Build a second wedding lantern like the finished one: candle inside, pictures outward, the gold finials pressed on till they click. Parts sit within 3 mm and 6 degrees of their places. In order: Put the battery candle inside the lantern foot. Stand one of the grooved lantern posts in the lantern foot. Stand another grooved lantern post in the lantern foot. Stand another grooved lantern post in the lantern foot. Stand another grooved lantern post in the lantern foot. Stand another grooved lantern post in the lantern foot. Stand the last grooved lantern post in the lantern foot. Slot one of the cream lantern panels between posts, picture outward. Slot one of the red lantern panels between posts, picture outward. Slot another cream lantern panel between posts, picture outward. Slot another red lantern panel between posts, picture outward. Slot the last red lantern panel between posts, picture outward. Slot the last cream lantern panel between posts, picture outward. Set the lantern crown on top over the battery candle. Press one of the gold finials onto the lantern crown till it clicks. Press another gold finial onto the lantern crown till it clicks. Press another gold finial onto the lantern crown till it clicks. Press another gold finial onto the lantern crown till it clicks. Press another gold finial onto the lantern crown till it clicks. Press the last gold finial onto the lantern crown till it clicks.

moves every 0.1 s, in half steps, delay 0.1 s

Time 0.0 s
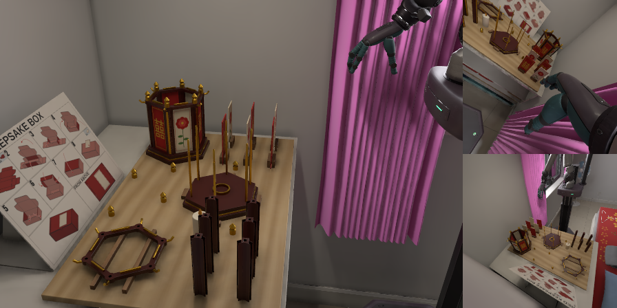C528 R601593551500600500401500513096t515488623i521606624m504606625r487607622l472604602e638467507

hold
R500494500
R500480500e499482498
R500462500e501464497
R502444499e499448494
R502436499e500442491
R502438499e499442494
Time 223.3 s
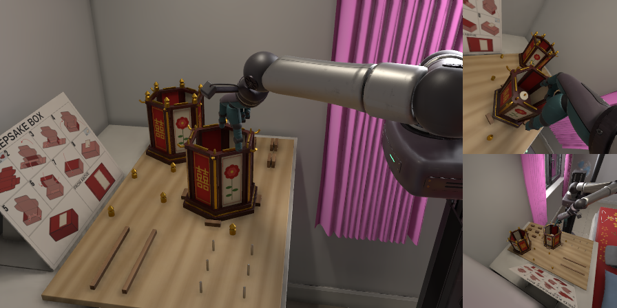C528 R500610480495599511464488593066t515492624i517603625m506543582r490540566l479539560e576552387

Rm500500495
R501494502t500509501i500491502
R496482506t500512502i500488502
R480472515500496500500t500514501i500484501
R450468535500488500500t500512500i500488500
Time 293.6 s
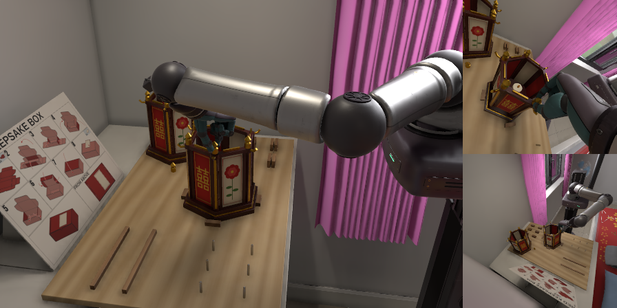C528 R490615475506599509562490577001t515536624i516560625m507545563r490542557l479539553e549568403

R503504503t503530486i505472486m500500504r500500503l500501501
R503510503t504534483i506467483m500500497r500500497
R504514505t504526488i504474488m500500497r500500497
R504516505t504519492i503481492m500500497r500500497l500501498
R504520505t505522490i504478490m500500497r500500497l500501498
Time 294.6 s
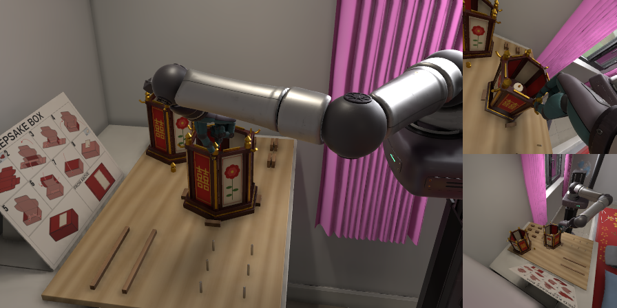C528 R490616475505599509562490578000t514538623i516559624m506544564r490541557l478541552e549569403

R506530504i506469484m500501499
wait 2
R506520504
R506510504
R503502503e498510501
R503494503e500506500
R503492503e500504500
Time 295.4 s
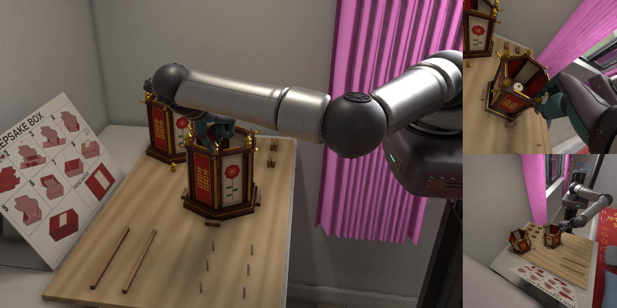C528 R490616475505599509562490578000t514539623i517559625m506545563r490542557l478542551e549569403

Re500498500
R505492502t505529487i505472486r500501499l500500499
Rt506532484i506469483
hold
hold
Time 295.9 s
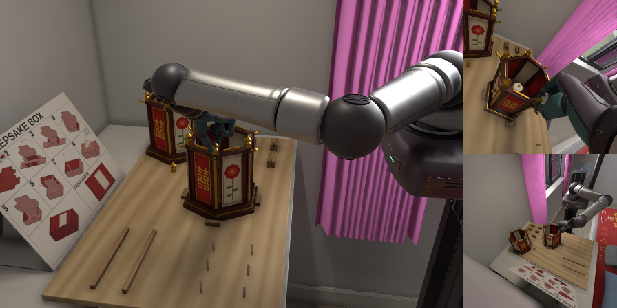C528 R490616475506599508562490578000t514538623i516559625m506545563r490543556l478542551e549569403

hold
R503496503t503517493i503483493
R503498503t499500500i500499500
Rt500498500i500502500
Rt500497500i499504500
R503500501t501489500i500510500m500500502r500499502l500499501
Rt501488500i499511500m500497504r500497503l501498505
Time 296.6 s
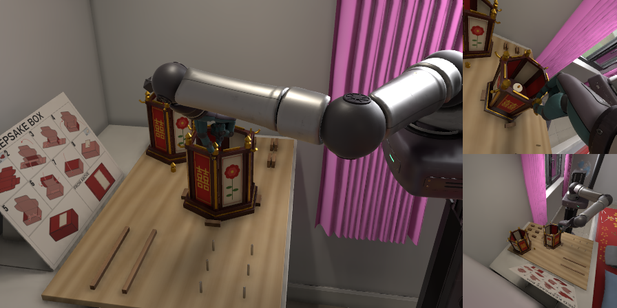C528 R490615475506599509562490577004t513535624i516562625m506545563r490543556l478542551e549569403

Rt501489500i499507500m500500505r500498506l501499504
Rt501496500i499501500m500500506r500499504l501498504
Rm500500506r500500503l501499504
R503498501t500501501m500500502r500500502l501499504
R503488501m500500502r500500502l500501503
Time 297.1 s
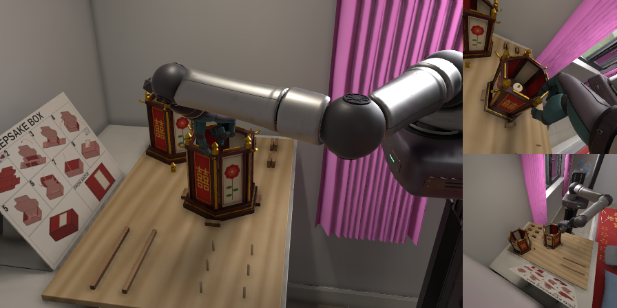C528 R490616475506599509562490577019t515523624i515570625m507544570r490540561l479539556e549569403

R503472501m500500502r500500502l500500502
R503446503t500501500m500500502r500500502
R503422503m500500502r500500502
R503410503m500500502r500500502e500462504
R503414503
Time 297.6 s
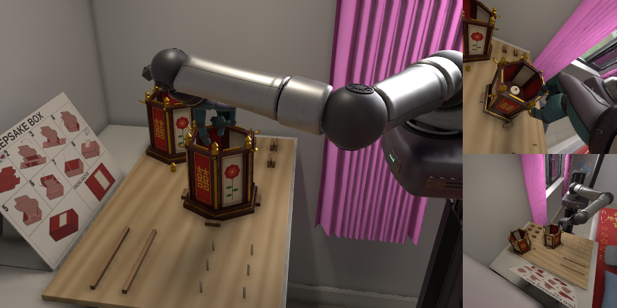C528 R490609475506599509562490578018t515524625i515570625m507543573r490540565l478539559e549565403

R503432503
R501452502
hold
R503488501
R503496503
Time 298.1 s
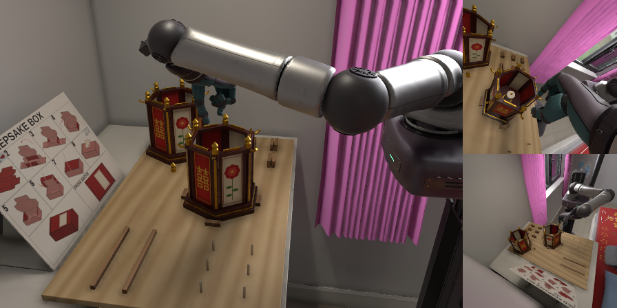C528 R490595475506599509562490578017t515524624i515570625m507543574r490540566l478539559e548559404

hold
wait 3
R502500504
R499502512499500498500
R490510526500502496500e480494524
R481520546501502493500e466486541
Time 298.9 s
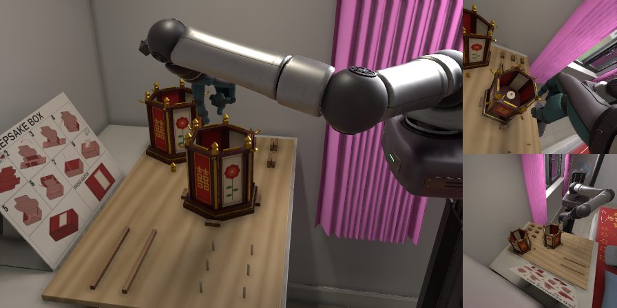C528 R490596476506599509562489578017t515524624i515570625m507543574r490540566l478539559e548559405

R470528566501502493500e454476560
R460534583499502494500e448474575
R452536595498500495500e442466596
R444536606495498498500e439462614
R438530612495498504500e444460625
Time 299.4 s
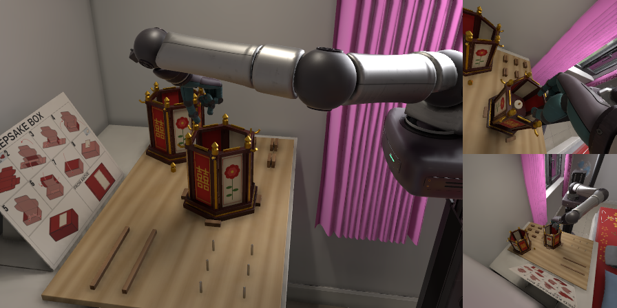C528 R483601489511599509563486577017t515524624i515570625m507543574r490540566l478539559e539554417

R432520618494496511500e452458635
R429506617495496518500e463458639
R429490617495496524500e473458638
R432472613496498530500e484460632
R438460608497500532500e496462624
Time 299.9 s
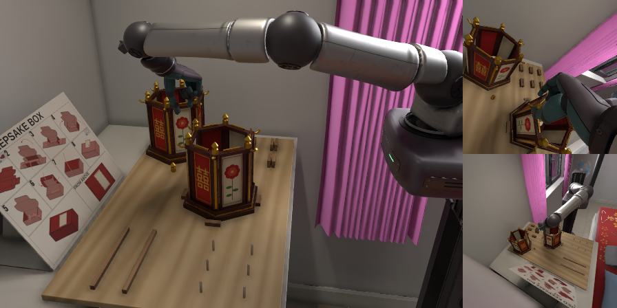C528 R467605514503600505562495578017t515524624i515570625m507543574r490540566l478539559e529546445

R449454597498500531500e501468607
R460452583499500529500e506474587
R472458565502500523500e506482563
R484470542501502517500e505488541
R492484521
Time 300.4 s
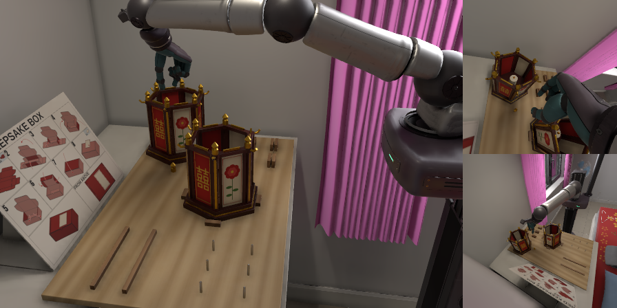C528 R457596532484599504562507578017t515524624i515570625m507543574r490540566l478539559e529539466

R500492509
R501496502
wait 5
R504500500
hold
hold
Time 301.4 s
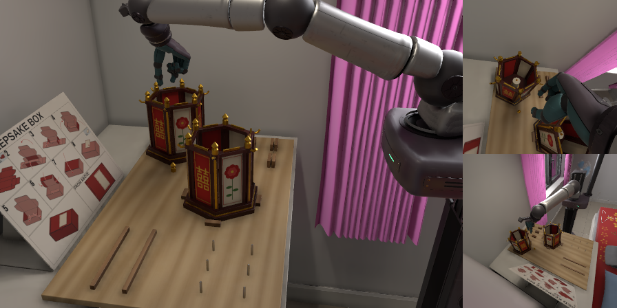C528 R456595534481598504562509578017t515524624i515570625m507543574r490540566l478539559e530538468

R504498500
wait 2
R504504500
R503514501
R502542499
R502574499
R502610499
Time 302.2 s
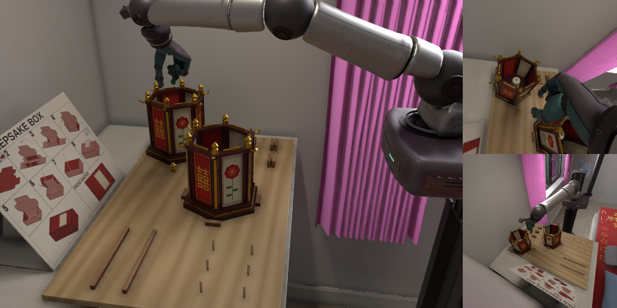C528 R456597534481598504562509578017t515524624i515570625m507543574r490540566l478539559e529539468

R503636501
R504652500
R504658500
R504656500
R503650501
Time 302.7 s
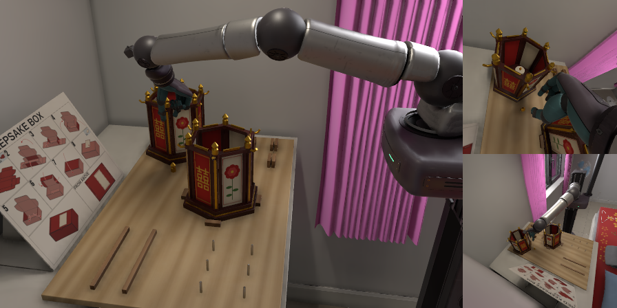C528 R456625534481598504562509578017t515524624i515570625m507543574r490540566l478539559e526550467

R503632501
R503610501
R503578501
R503552501
R504528500
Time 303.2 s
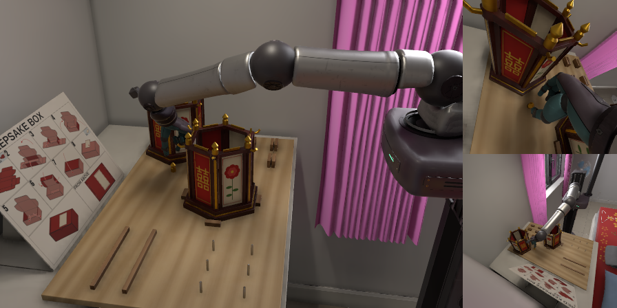C528 R456649534481598504562509578017t515524624i515570625m507543574r490540566l478539559e524566469

hold
hold
hold
hold
R502506499
R500516500
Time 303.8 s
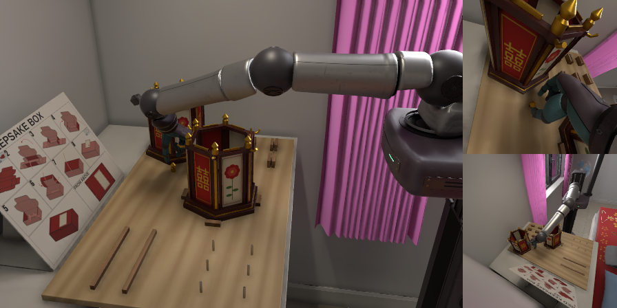C528 R456655534481598504562509578017t515524624i515570625m507543574r490540566l478539559e524568470

R500530500
R502540499502498499500
R502536499
R503528501
R501514502
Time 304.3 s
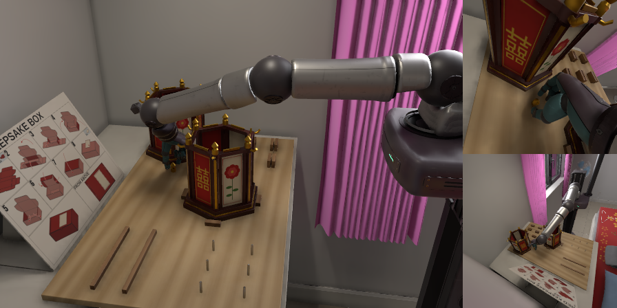C528 R456661533481598504562508578017t515524624i515570625m507543574r490540566l478539559e524573471

R503506501
hold
hold
Rt500505500i500496500
hold
Rt500505500i500496500
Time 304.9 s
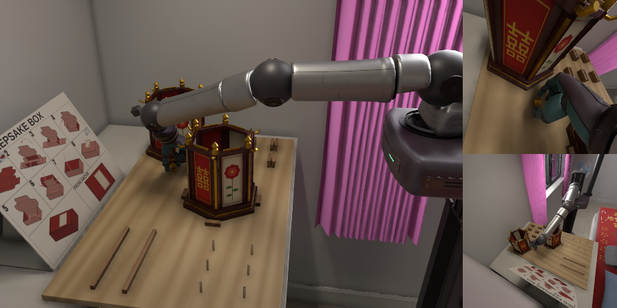C528 R455663533481598505561508578016t515525624i515569625m507543574r490540566l478539559e524575472

Rt500505500i500496500
Rt500504500i500496500
Rt500504500i500496500
Rt500504500i500496500
Rt500504500i501496500
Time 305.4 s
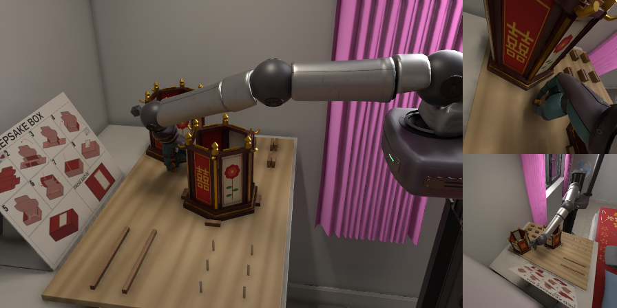C528 R455663533481598505561508579006t515533624i515563625m507543574r490540566l478539559e524575472

Rt500505500i501495500
Rt500502499i500498499
Rt501506498i501494498m500500499r500500499l500501499
Rt501510496i501490496m500500497r500500497l501500497
R503496501t501511496
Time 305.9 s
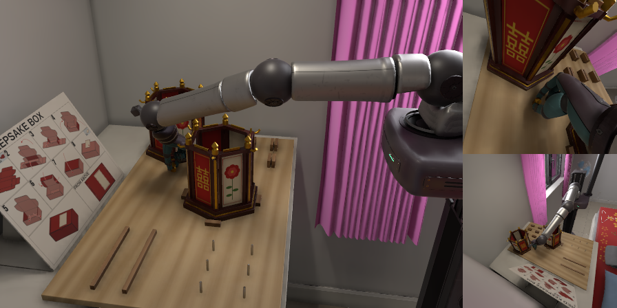C528 R455663533481598505561508579002t515535625i516561625m507543574r490540566l478539559e524575472

R503482501i502489497m500500497r500500497l501501497
R503466501m500500497r500500497l501501497
R502456499m500500497
R504454498m500500497r500500497l500500498
R504468498
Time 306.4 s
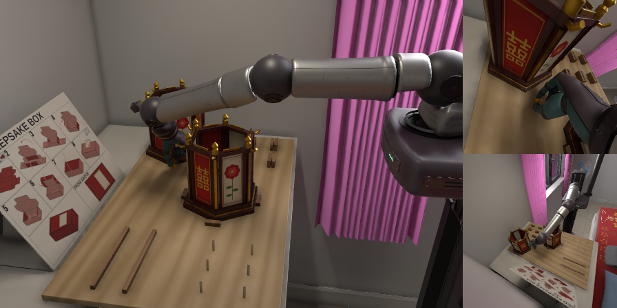C528 R455659534481598505561508578001t515536624i516560625m507543569r490540561l479540555e524572471

R503482501m500500497r500501497l500500498
R503494501
hold
Rm500500497r500501498l500501499
hold
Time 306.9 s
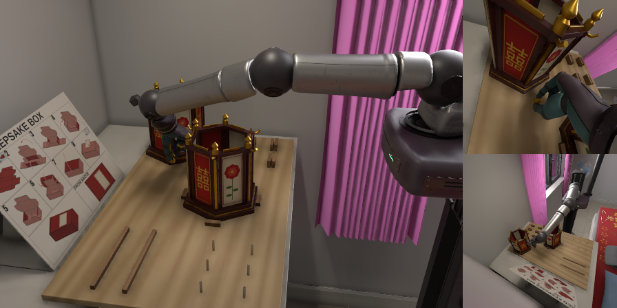C528 R455655533481598505561508579001t515536624i516560625m507544566r490541558l479540552e524569470

Rl501499501
Rl501499501
hold
Rl501499501
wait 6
R503480501
R504458500
R507418497500504500500
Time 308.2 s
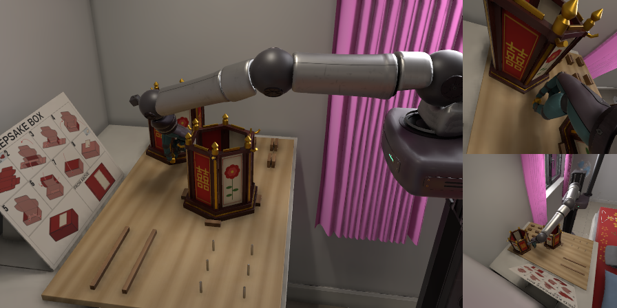C528 R455654533481598505561508578001t515536624i516560625m507544563r490542557l479539553e524569470

R516382493500508500500
R536356482501518497500
R557344471503528497500e520396445
R584350457506542493500
R603360446508554492500
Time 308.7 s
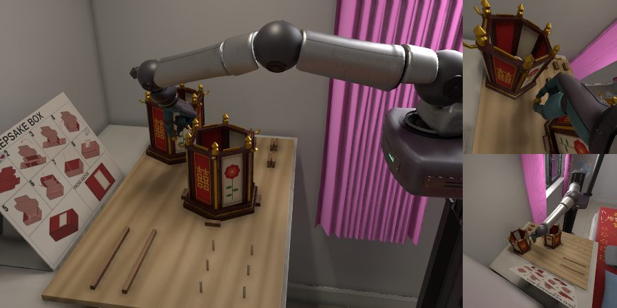C528 R460632531482598507568507573001t515536624i516560625m507544563r490542557l479539553e525551463

R620378436507564490500
R631392431506572489500
R641408429505576487500
R645418427504578485500
R643434428504578485500
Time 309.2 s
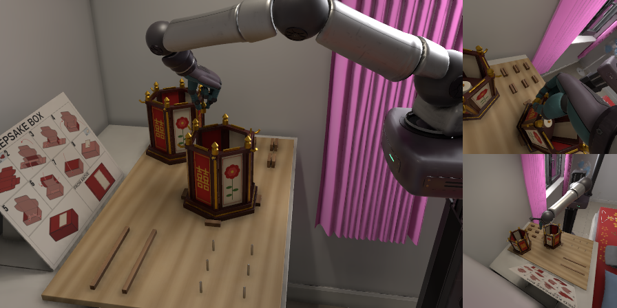C528 R484606519493598517593500538001t515536624i516560625m507544563r490542557l479539553e533533449

R636450431502574486500
R613480444501562487500
R584512458500546489500
R551550477499528492500
R525574491
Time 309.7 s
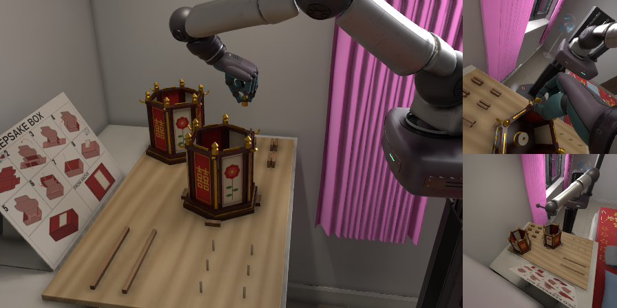C528 R510598506510598518599492491001t515536624i516560625m507544563r490542557l479539553e540524442

R510574498
R504558500500502500500
R504534500
hold
hold
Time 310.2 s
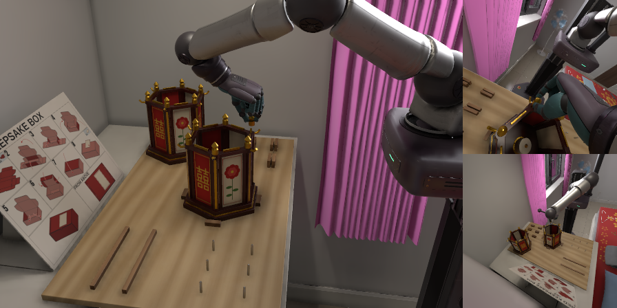C528 R513611504513598517598489485001t515536624i516560625m507544563r490542557l479539553e537529442

hold
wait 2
R500498504500502500500
R498498505
R498500505498504501500
R499502503498502501500
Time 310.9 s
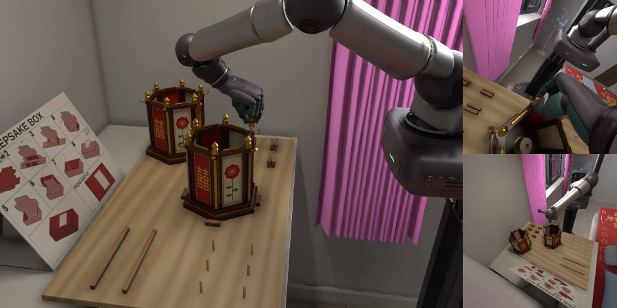C528 R512611505513598517598490484001t515536624i516560625m507544563r490542557l479539553e537529442

R501504502
R503506501
R503506501
R503508501
R503508501
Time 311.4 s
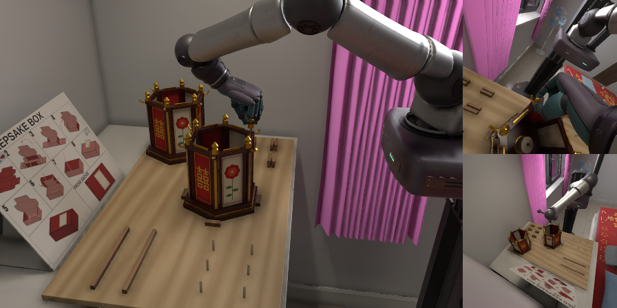C528 R512612505513598516598490483001t515536624i516560625m507544563r490542557l479539553e536530443

R503508501
R503506501
R503506501
hold
hold
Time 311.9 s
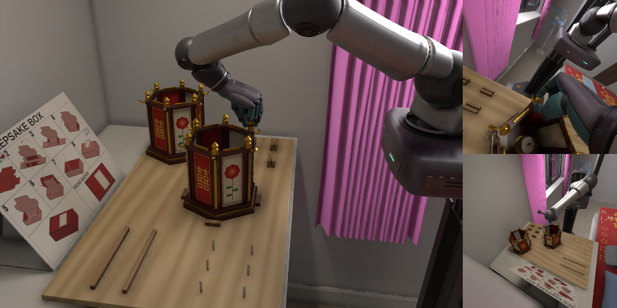C528 R512614505513598516598490483001t515536624i516560625m507544563r490542557l479539553e536531443

hold
hold
R503500503496500500500
R502498504490500502500
R502498505480502504500
R503498507474502505500
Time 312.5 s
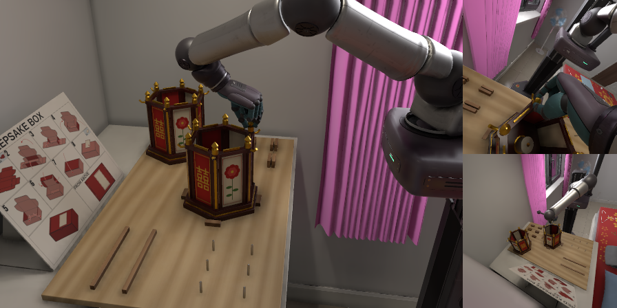C528 R512615505513598514598489484001t515536624i516560625m507544563r490542557l479539553e536531444

R503498507476502504500
R502500505479500503500
hold
hold
R503498501
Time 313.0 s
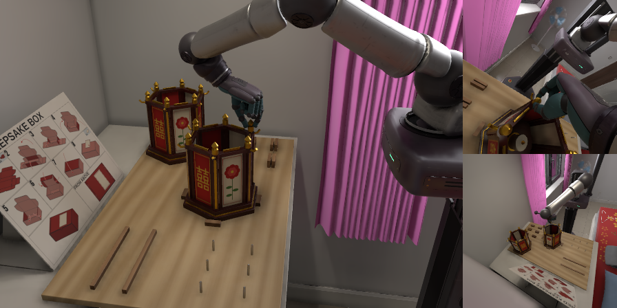C528 R512615505511599499598489485001t515536624i516560625m507544563r490542557l479539553e535529451

hold
hold
Ri501488496m499500510r500499508l500501505
R503500501t503523490i504476489m499500507r500499506l500501503
R504504500t504534483i506466482m500501503r499500502l500502500
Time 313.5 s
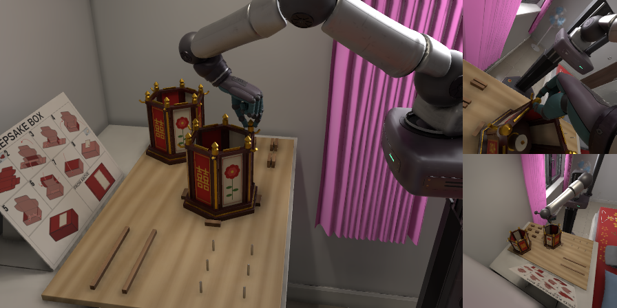C528 R512614505511599498598489485000t515536624i516560625m506543568r491541560l479539555e535529451

R504510500i507467482m500500497r499500497l500500498
R504514500t504532484m500500497l500500498
R504516500m500500497r500501497l500500498
R504516500m500500497l500501498
R504520500
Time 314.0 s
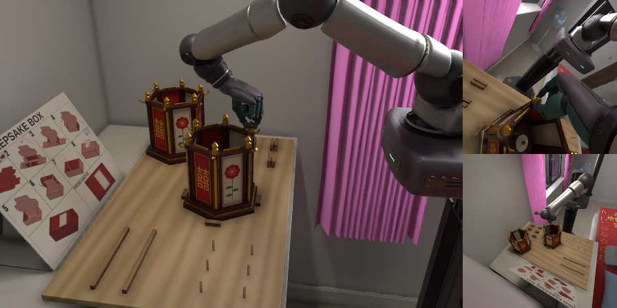C528 R512616505510599499598489485000t515537623i516559625m506544566r490541558l478540553e535529451

R504524500m500501497r500501498l500501498
R504528500
R504528500
hold
hold
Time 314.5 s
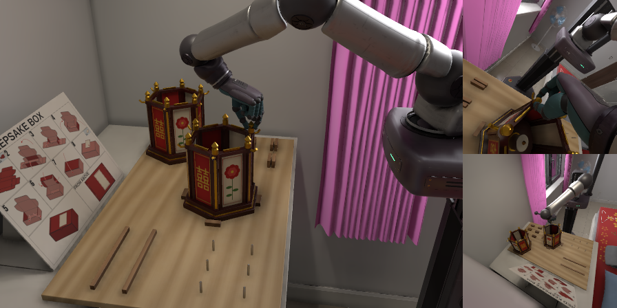C528 R512616505510599499598490485000t515538623i516559625m506545563r490542556l478541551e535530451

hold
R504518500
R504508500
R504500500
R504494500
R504492500
hold
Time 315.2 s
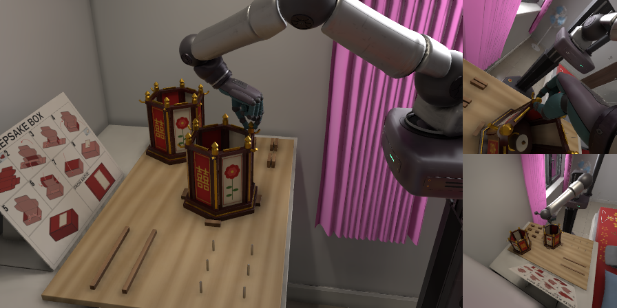C528 R512616505510599499598489485000t515538623i516559625m506545563r490542556l478541551e535530451

R503492501
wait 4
R505496502t502517493i503483493
R505498502t500501500i500499500
Rt500498500i500502500
R503498501t500496500i500504500
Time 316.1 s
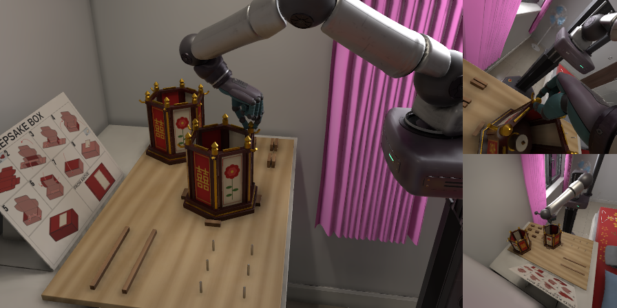C528 R512616505510599498598489485001t515536623i516559625m506545563r490542556l478541551e535529451

Rt500490500i499510500m500500502r500499502l500499501
Rt500489500i499511500m500500504r500497503l501497503
Ri499506500m500499504r500499506l501498505
Rt500497501i500501500m500499507r500499504l501499503
Rm500499507r500500503l500500502
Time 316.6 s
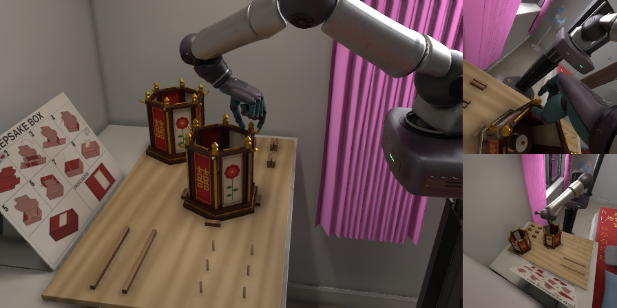C528 R512615505511599498598489485018t515525624i515571625m507544566r490540559l479539554e535529451

R503498501t500494500i500505500r500500502l500501503
R503482501t500485500i500514500r500500502
R502460499t500486500m500500502r500500502l500501503
R499420494501492502500r500500502
R494384485500482504500r500500502
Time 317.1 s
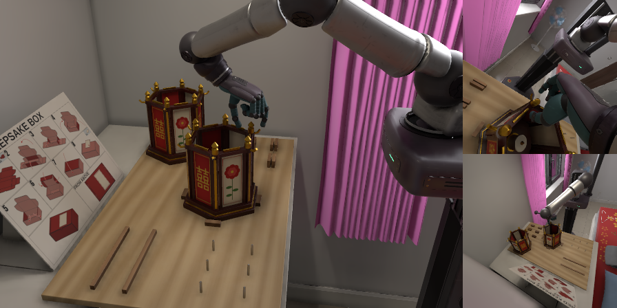C528 R512613505511599498598489485035t515513625i515581626m507543573r490540564l478540558e536528451

R486356467500464509500r500500502l501499501
R479348452499448512500
R474362446499440513500
R475386448499442513500
R480428461500454509500
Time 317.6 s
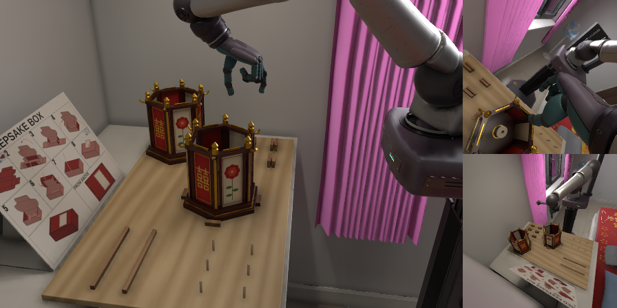C528 R509586498505600500599495510039t515509625i515584625m507543574r490540566l479539560e549513444

R489464474498468505500
R494490487
hold
R503500501501498502500
hold
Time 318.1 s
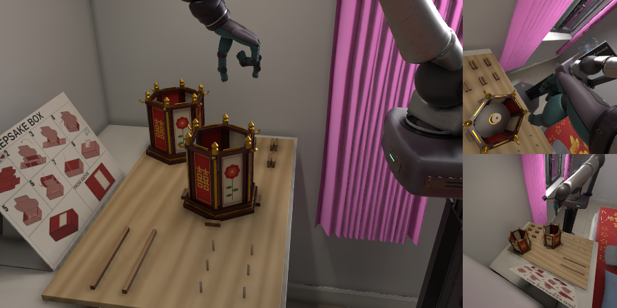C528 R505578492501600500595500532039t515509625i515584625m507543574r490540566l479539560e556507440

R503498503
R503498501500500500500
hold
hold
hold
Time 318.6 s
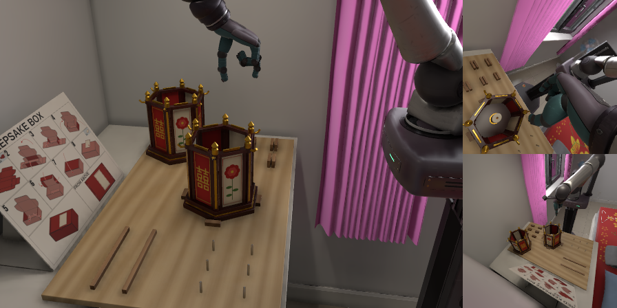C528 R505577492500600500595500533039t515509625i515584625m507543574r490540566l479539560e556507440

hold
hold
hold
hold
hold
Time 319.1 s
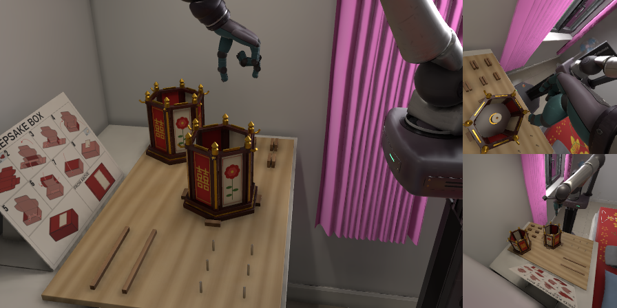C528 R505577492500600500595500533039t515509625i515584625m507543574r490540566l479539560e556507440

hold
